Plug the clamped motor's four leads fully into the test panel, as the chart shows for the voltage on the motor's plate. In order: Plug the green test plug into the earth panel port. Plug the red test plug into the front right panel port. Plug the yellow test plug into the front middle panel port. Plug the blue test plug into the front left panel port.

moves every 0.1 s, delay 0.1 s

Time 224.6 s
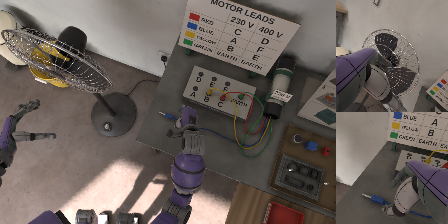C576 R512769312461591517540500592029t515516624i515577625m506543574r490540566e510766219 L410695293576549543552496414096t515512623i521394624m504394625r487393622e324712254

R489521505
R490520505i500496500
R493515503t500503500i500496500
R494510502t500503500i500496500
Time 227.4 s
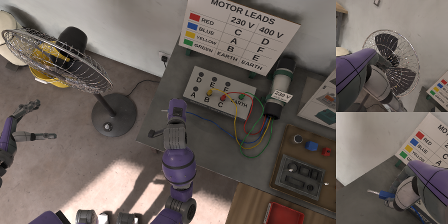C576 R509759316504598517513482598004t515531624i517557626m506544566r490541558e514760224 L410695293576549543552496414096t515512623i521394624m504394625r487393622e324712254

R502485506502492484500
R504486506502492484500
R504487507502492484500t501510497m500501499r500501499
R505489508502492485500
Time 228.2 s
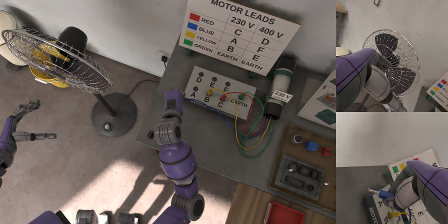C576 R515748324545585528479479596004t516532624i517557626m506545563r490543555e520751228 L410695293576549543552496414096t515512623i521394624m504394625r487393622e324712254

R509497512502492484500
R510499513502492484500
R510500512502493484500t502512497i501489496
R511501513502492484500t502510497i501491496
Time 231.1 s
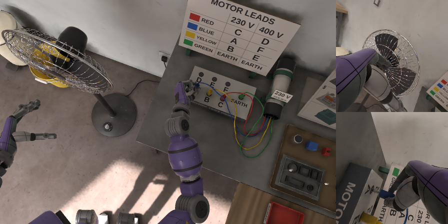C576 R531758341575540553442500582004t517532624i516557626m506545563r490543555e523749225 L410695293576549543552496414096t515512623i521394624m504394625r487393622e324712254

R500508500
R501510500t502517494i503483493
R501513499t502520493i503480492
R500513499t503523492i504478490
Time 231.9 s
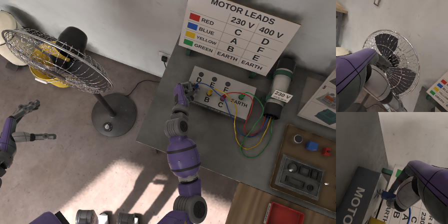C576 R530763341575539553442500582003t511533624i516556625m506545563r490543555e522752225 L410695293576549543552496414096t515512623i521394624m504394625r487393622e324712254

hold
hold
R501504500t507522492i504478490
R501501500t502508498i501492497
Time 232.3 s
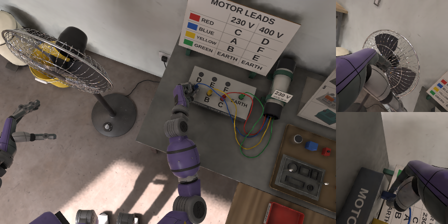C576 R530765341575539553442500582003t512533624i516556625m506545563r490543555e521752224 L410695293576549543552496414096t515512623i521394624m504394625r487393622e324712254

R501501500t500499500i500501500
Rt499499500
Rt500498500i500501500
R499499499t500498500i499502500
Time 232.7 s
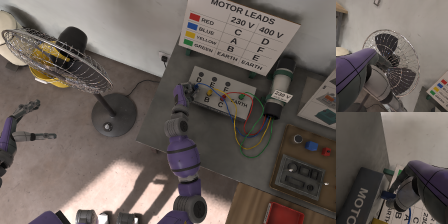C576 R530765341575540553442500582006t512531624i516558626m506545563r490543555e522752225 L410695293576549543552496414096t515512623i521394624m504394625r487393622e324712254

R494495495t501495500i499507500m500500502r500499502
R487490490t502490500i499513499m500500504r500499505
R480483485t503486500i500516500m500499504r500499506
R476476483t502491500m500499507r500499506
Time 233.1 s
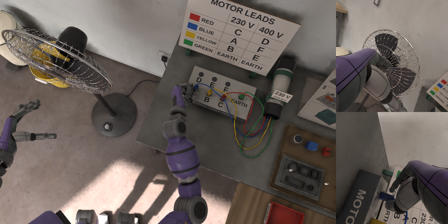C576 R527763339575540553442501582015t512525624i515566625m506545565r490542558e522752223 L410695293576549543552496414096t515512623i521394624m504394625r487393622e324712254

R475469482500500500500m500499507r500499505
R476464483r500499504
R480464485m500500503
R483466488
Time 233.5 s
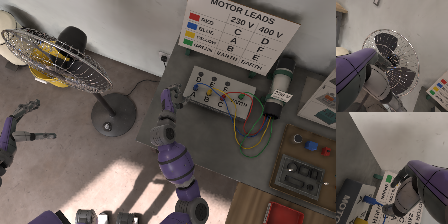C576 R515748331575540553442500581029t514516624i515577625m506543573r490540565e524751224 L410695293576549543552496414096t515512623i521394624m504394625r487393622e324712254

R487471491
R490477493
R494487496
R498495499
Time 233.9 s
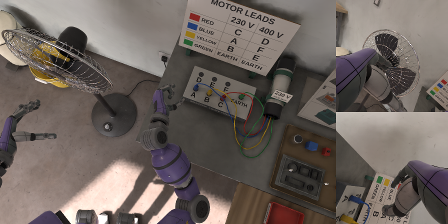C576 R510737327575540553442500582029t514516624i515577625m506543574r490540566e523748226 L410695293576549543552496414096t515512623i521394624m504394625r487393622e324712254

hold
hold
hold
hold
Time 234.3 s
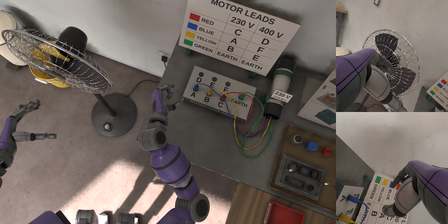C576 R510736327575540553442500582029t514516624i515577625m506543574r490540566e523748227 L410695293576549543552496414096t515512623i521394624m504394625r487393622e324712254

hold
hold
hold
hold
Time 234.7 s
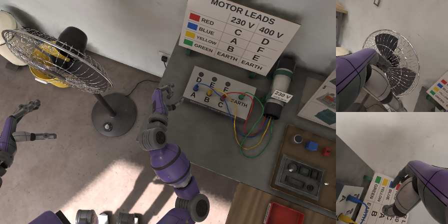C576 R510736327575540553442500582029t514516624i515577625m506543574r490540566e523748227 L410695293576549543552496414096t515512623i521394624m504394625r487393622e324712254

hold
hold
hold
hold
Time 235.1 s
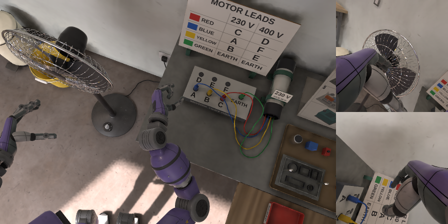C576 R510736327575540553442500582029t514516624i515577625m506543574r490540566e523748227 L410695293576549543552496414096t515512623i521394624m504394625r487393622e324712254

done
